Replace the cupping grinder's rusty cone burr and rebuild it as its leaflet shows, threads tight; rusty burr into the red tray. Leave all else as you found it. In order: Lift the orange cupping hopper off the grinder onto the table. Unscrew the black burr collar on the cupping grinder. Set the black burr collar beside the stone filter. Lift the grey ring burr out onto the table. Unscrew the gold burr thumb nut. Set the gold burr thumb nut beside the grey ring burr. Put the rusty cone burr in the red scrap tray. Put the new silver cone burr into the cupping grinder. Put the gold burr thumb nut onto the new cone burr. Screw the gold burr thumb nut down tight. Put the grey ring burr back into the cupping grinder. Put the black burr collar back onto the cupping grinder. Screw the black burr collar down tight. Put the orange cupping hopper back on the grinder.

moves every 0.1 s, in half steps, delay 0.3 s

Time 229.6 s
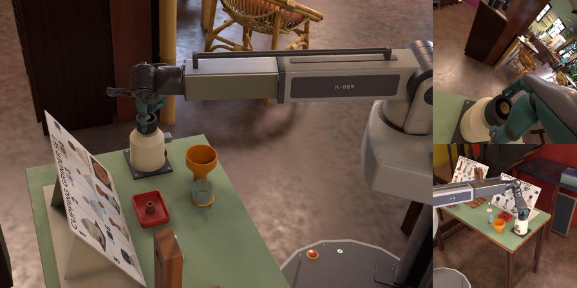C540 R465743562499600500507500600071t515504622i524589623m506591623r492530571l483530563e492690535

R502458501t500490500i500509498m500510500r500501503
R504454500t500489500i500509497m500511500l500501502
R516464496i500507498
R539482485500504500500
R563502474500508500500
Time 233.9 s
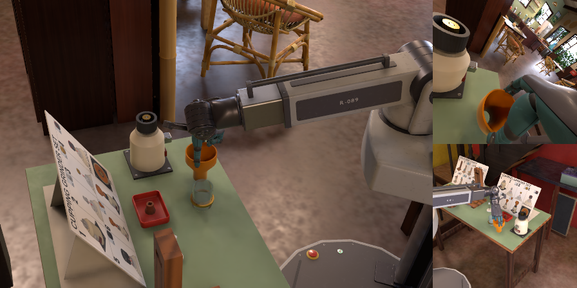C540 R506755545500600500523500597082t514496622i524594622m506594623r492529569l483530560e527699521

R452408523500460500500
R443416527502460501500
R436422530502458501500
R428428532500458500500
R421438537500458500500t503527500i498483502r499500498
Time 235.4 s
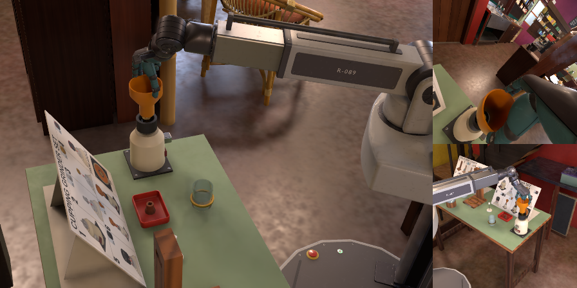C540 R465713562501600500444500583083t515496622i524594622m506594623r492529564l483531556e508665540

hold
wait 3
R499502502
R498504503
R500506504
R500508504
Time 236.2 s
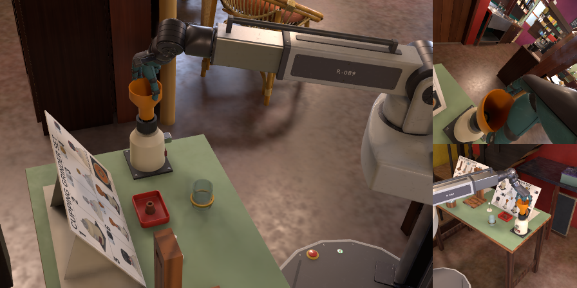C540 R465715562500600500444500583083t515496622i524594622m506594623r492529564l483531556e508666541

R499510502
R499510502
R499510502
R501510503
R501508503
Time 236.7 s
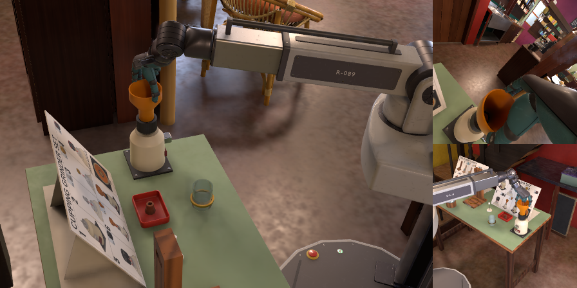C540 R465717562500600500444500583083t515496622i524594622m506594623r492529564l483531556e508668541

R501506503
R499506502
R499506502
R499506502
hold
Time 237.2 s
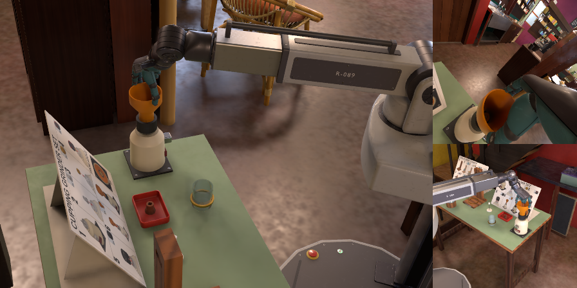C540 R465719562500600500444500583083t515496622i524594622m506594623r492529564l483531556e508670541

hold
Rt502527500i499483502
hold
hold
R499500502
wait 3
R499500502
hold
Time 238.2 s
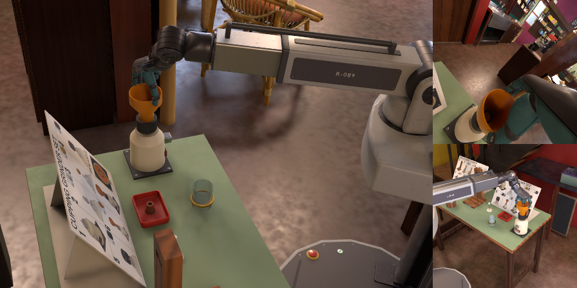C540 R465720562500600500444500583083t515496622i524595622m506594623r492529564l483531556e508670541

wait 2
Rt502519501i498489502m500494500r500500499
R501504503t500506501i500497501m500498500
R501506503t500499500i501500500m500501500r499500500
Ri500501500r499500500
Rt500499500m500501500r500500499
Ri499500500m500501500r500500499
Rt500497500i500502499m500503500
Rt501495500i500507498m500509500r500500503l500499504
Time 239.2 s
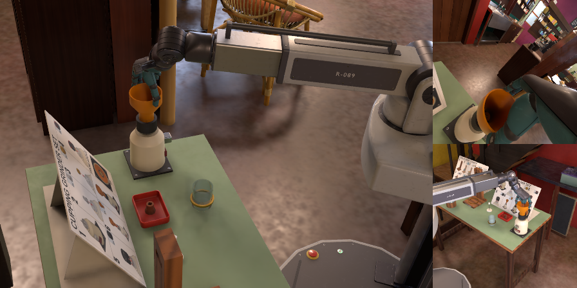C540 R465720562500600500444500583087t515495622i525597621m506595623r491529565l483531556e509671541

Rt501496500i500508497r500499506l500499507
Rt500499500i500504499r500501509l500500506
R499494502l500501508
R499476502
R501458503r499502504l500502506
R508454502r500501503l500501502
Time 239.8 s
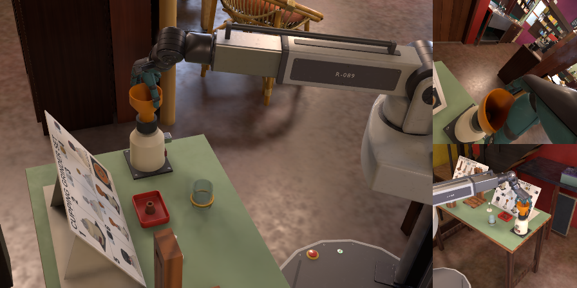C540 R465721562500600500444500583093t515489622i524605619m506604623r492529571l482530562e509671541

R522456499r500501502l500501502
R550456494l500500502
R572454491
R584456491
R582460490
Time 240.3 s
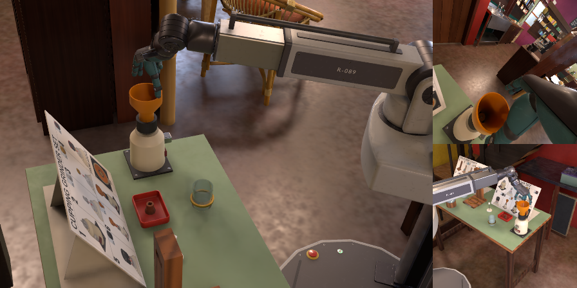C540 R466712562500600500444500583093t515490622i524604619m506605623r491531577l482532568e511663541

R568472491
R552482493
R537492496
R524500498
R511502502
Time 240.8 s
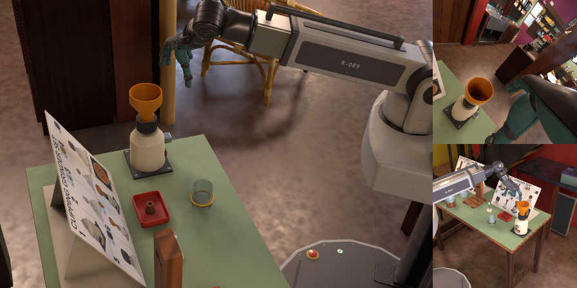C540 R487700559500600500444500583093t515490622i524604619m506605623r492531578l482532570e531655538

R502500504
hold
hold
hold
hold
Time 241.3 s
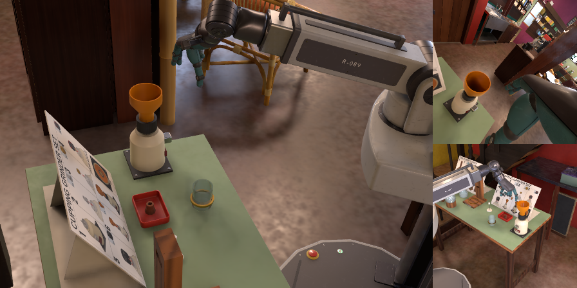C540 R493699558500600500444500583093t515490622i524604619m506605623r492531578l482532570e536654537

hold
hold
hold
hold
hold
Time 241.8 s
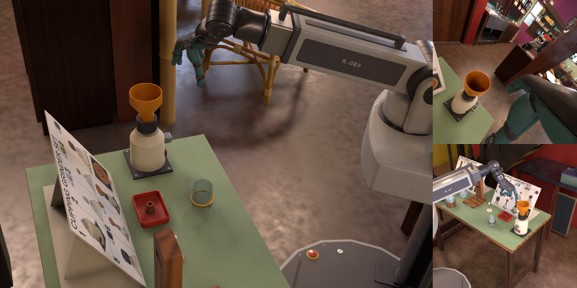C540 R493699558500600500444500583093t515490622i524604619m506605623r492531578l482532570e536654537

hold
hold
hold
hold
hold
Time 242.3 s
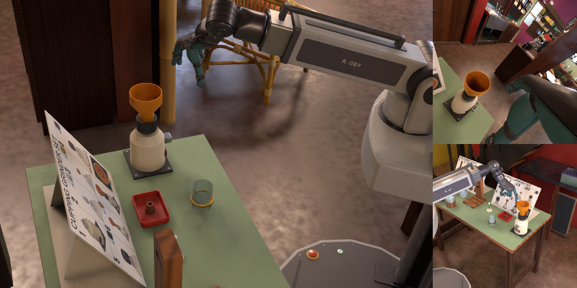C540 R493699558500600500444500583093t515490622i524604619m506605623r492531578l482532570e536654537

done
